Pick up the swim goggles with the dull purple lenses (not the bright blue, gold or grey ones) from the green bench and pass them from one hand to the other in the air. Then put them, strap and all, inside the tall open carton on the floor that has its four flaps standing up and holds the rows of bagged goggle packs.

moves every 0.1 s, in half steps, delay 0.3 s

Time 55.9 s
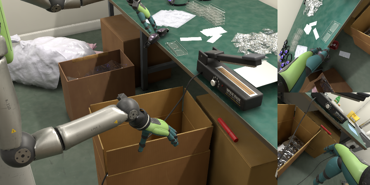C535 R511714478500600500592500538096t515488623i521606624m504606625r487607622l472604602e418663422 L496678641469593518406473478037t568412586i533365606m506355611r478364606l454386594e411627597

L526510504524552480500
L526510504524552478500
L526510504524550478500
L526512504524548480500
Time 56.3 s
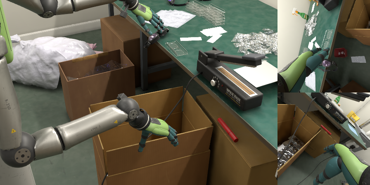C535 R511714478500600500592500538096t515488623i521606624m504606625r487607622l472604602e418663422 L503679643495590543401489512037t568412586i533365606m506355611r478364606l454386594e403633598

L521512506521542483500
L517508507516532487500
L512504504512522490500
L508502501507514495500
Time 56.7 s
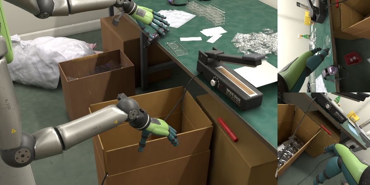C535 R511714478500600500592500538096t515488623i521606624m504606625r487607622l472604602e418663422 L510681644528579554412499547037t568412586i533365606m506355611r478364606l454386594e399634600

hold
L502500500500502498500
L500500500
L498500500500500500500
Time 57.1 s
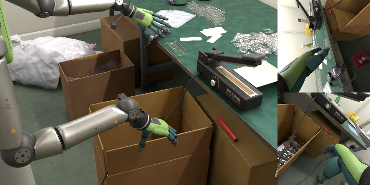C535 R511714478500600500592500538096t515488623i521606624m504606625r487607622l472604602e418663422 L513682645543572555422500562037t568412586i533365606m506355611r478364606l454386594e400633600

L500500500
L500500500l499497497
Lt505510507i498504504m500502502r500501501
Lt503538524i495513511m500511508r502521512l501505503
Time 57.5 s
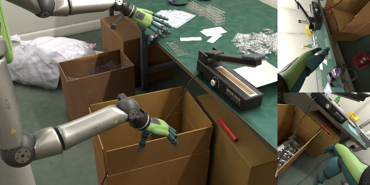C535 R511714478500600500592500538096t515488623i521606624m504606625r487607622l472604602e418663422 L513682645544571555422500563037t568412586i533365606m506355611r478364606l454386594e400633600

Lt481570537i493518513m500523512r508571509l511539513
Lt450585530i493525515m501533512r511592474l523570495
Lt446565515r509571449l523567463
Lt465538501m500516503r504528452l510539457
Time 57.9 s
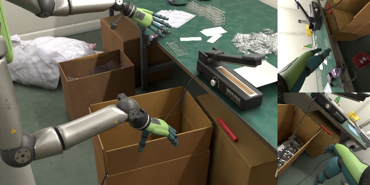C535 R511714478500600500592500538096t515488623i521606624m504606625r487607622l472604602e418663422 L513682645544571555422500563044t573423595i531369610m506358613r479368609l453386593e400633600

Lt488516497l504510473
Lt493506498m500503500r500500493l504500493
Lt495498501i500503501m500504500l502499495
L500504502t496493502i500505501m500505500
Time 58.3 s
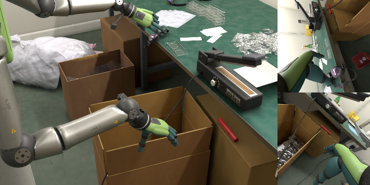C535 R511714478500600500592500538096t515488623i521606624m504606625r487607622l472604602e418663422 L513682645544571555422500563096t522506625i524395624m507391625r490460573l475462570e400633600

L501510506500500498500t499484503i499509502m500509500r500500497
L500518512501502496500t499497501i500502500m500503500r500499500
L499524518501502496500t500496501i500496499m500502500
L501528518501502496500t500484501i500501500m500507500r500499499l500499498
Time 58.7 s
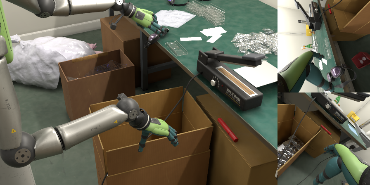C535 R511714478500600500593500538096t515488623i521606624m504606625r487607622l472604602e418663422 L513682645544571555422500563096t516509624i524399626m506396626r490460566l479461560e400633600

L502530514501502496500t500500499i501495498m500504500r500500501l500499500
L502532512i500503498m500504500l500500501
L503528509500500498500t500509498i501500498m500504500l500501501
L503524507t500501499i500502498
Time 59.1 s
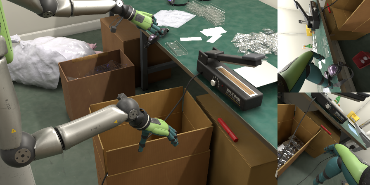C535 R511714478500600500593500538096t515488623i521606624m504606625r487607622l472604602e418663422 L513686648547570554423502564082t515499626i523404627m506402626r490459565l479461559e403632598

L504518503i500505499m500505500
L504512501t500497500i500502500m500504500
L500508500t500497500i500503500
Lt500497500
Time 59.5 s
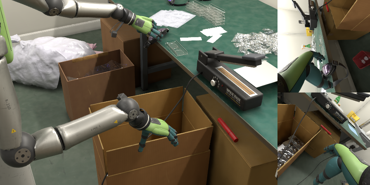C535 R511714478500600500593500538096t515488623i521606624m504606625r487607622l472604602e418663422 L514693651548569554423503564078t515501625i524408626m506408626r490460566l478461560e410629596

L500502500t500497500
Lt500497500i500501500
Lt500491500i500504500m500506499r500500499l501500499
Lt500499500i500501500m500503500r500501500l501500500
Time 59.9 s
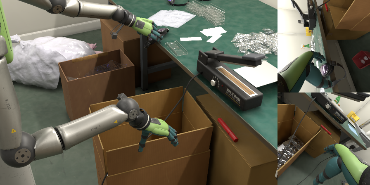C535 R511714478500600500593500538096t515488623i521606624m504606625r487607622l472604602e418663422 L514694651548568554423503564071t515497625i524411626m506412626r490460566l478461560e413627595

Lt500497500i500504500m500505500r500501500
Lt500498499i500504499m500505500r500500501
Lt500498500i500504500
Lt500497500i500505500m500505500r500499500
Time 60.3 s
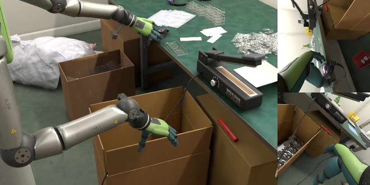C535 R511714478500600500592500538096t515488623i521606624m504606625r487607622l472604602e418663422 L514694651548568555423503564061t515491625i523414626m506416625r490460566l479461559e414627595

Lt500495500i500505500m500505500
Lt500496500i500505500m500505500
Lt500496500i500505500m500505500
Lt500496500i500505500m500505500
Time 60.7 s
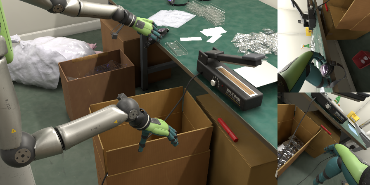C535 R511714478500600500592500538096t515488623i521606624m504606625r487607622l472604602e418663422 L514694651548568555423503564055t515490625i523418625m506421625r490460567l479461560e414627595

Lt500496500i500505500m500505500
Lt500496500i500505500m500505500
Lt499500500i500505500m501500500
Li500505500m500499500
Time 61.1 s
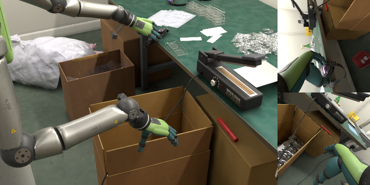C535 R511714478500600500593500538096t515488623i521606624m504606625r487607622l472604602e418663422 L514694651548568555423503564044t515485625i523425625m506427625r490460566l479461560e414627595

Li500505500
Li500505500
Lt501490499i500503499m500504499r500500499l500500499
Lt502485498i499504499m500507498r500500497l500500497
